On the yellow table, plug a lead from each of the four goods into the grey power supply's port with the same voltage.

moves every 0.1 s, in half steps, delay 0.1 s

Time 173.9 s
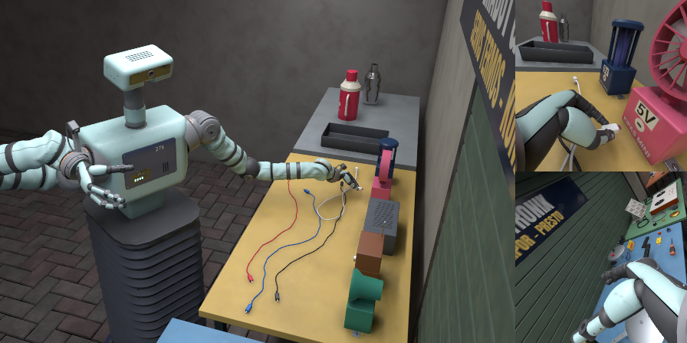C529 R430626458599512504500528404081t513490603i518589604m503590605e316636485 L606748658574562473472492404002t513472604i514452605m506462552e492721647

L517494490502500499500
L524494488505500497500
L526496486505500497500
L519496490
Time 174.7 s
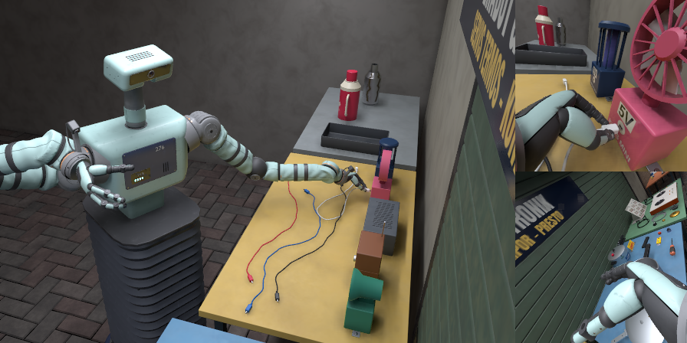C529 R430626458599512504500527404081t513490603i518589604m503590605e316636485 L613748654575561475472495404002t512472604i514452605m506462552e499718642

L504498499
L505498497
L503498495
L506498493
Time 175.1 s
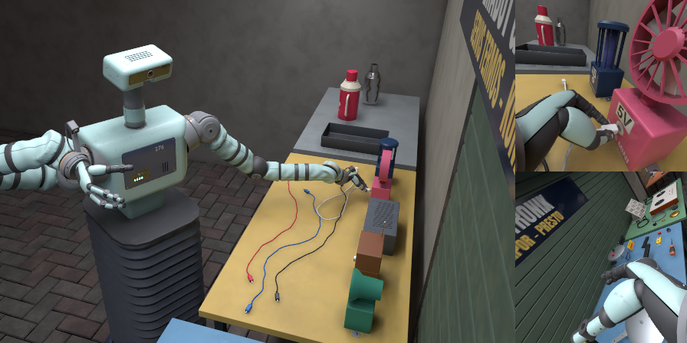C529 R430626458599512504500528404081t513490603i518589604m503590605e316636485 L614748654575561475472495404002t512471604i514452605m506462552e501717642

L506498493
L506498493
hold
L505500495500502500500t504483494
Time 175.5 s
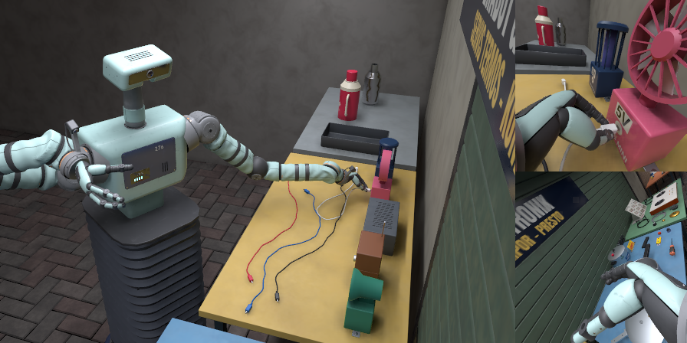C529 R429626458599512504500527404081t513490603i518589604m503590605e316636485 L614747654575561475472495404002t512471604i513451605m506462552e501717641

hold
hold
L508500492t505480492i505523489
L509502490t506470485i507532482m500500501
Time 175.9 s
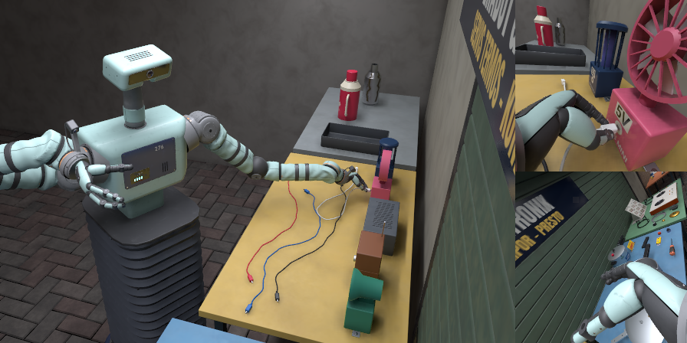C529 R429626458599512504500527404081t513490603i518589604m503590605e316636485 L614748654575562475471496404002t512471604i513451605m506462552e501717641

L511502488t506469484i507533480
L516502486
L517502484
L517502484
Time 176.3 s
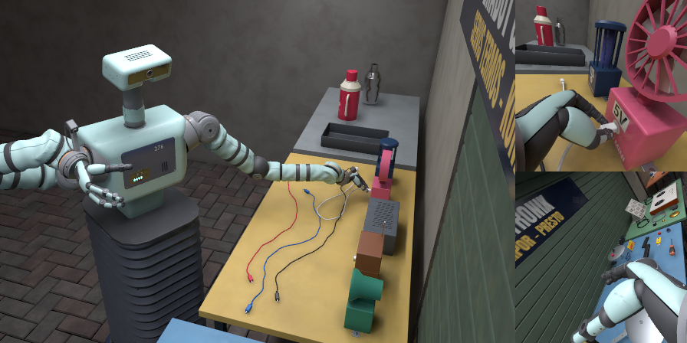C529 R429626459599512504501527404081t513490603i518589604m503590605e316636485 L615748653575562475472496404001t512470603i513451605m506462553e502717640

L515500483t505469483m500500499
hold
hold
hold
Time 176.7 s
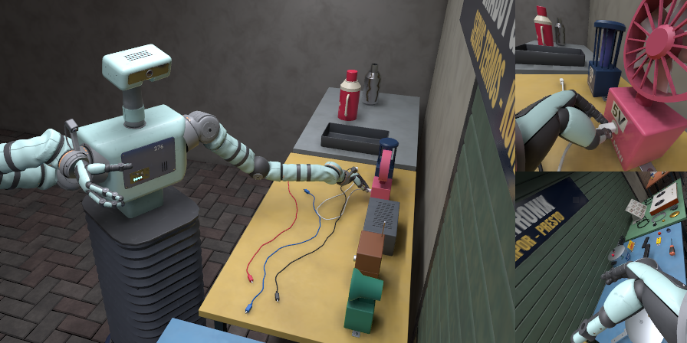C529 R429626459599512504501527404081t513490603i518589604m503590605e316636485 L616748653575562475472496404000t510468603i513449606m506462552e503716640

L508500492t506473486i507533481
L502498499t506477489i506530484
L500498502t505479490i505528486
L499496504t505480492i505526488
L500496502t504481492i504524489
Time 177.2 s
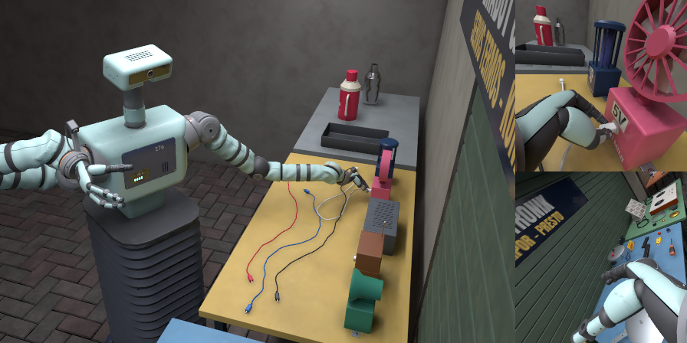C529 R430626458599512504500527404081t513490603i518589604m503590605e316636485 L615748653575562475471496404000t511469603i513450606m506462552e502717640

Lt504482492i504522490
Lt503482493i503521491
Li504520491
Lt502486495i502515494
L498494500t501495498i500505498
L498494500t500500499i500499500
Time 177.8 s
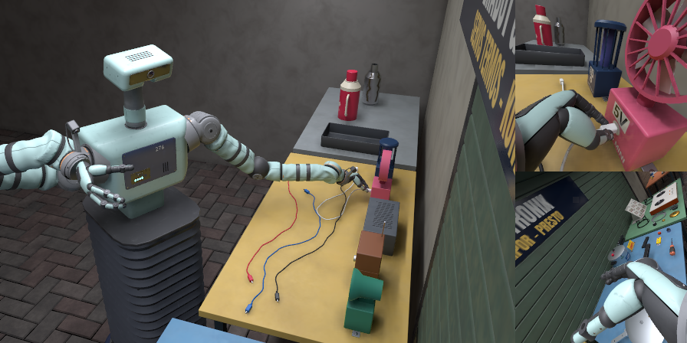C529 R430626458599512504500527404081t513490603i518589604m503590605e316636485 L615748653575562475471495404002t511471604i513451605m506462552e502717641

L500492502t500501500i500499500
L498490501t500501500i500499500
L489484503t501502500i500498500
L477476502500502500500t501505500i500494500m500500501
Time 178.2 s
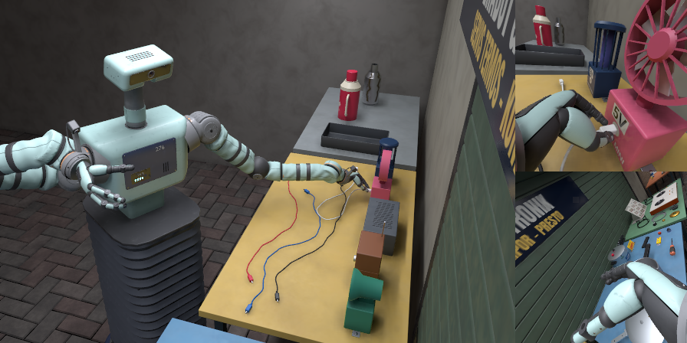C529 R430626458599512504500527404081t513490603i518589604m503590605e316636485 L615747653575562474471495404005t510473604i513448606m506462552e502717641

L455464491500508500500t501511501i499489500m500500502e455522530
L433454472500514500500t501515501i500486500m500501506e437530536
L421460447500520500500t501513500i500488499m500500505e430534525
L418474425500524498500m500500505e430534515
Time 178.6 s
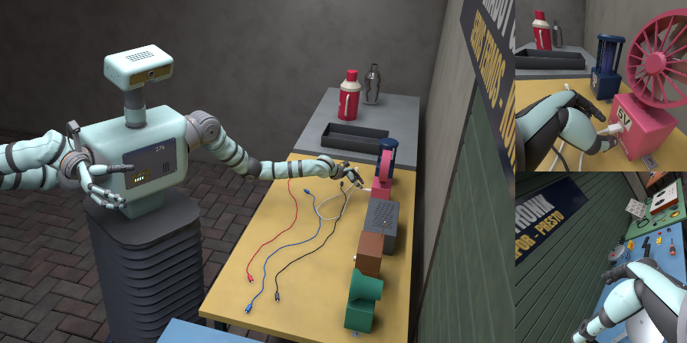C529 R430626458599512504500527404081t513490603i518589604m503590605e316636485 L606740651573562471466496406020t512482604i512438606m506463555e492722647

L421486414500526498500m500500504e433530510
L424492410500526500500m500501504e439524505
L424494408498526500500e444520502
L427494407498528500500
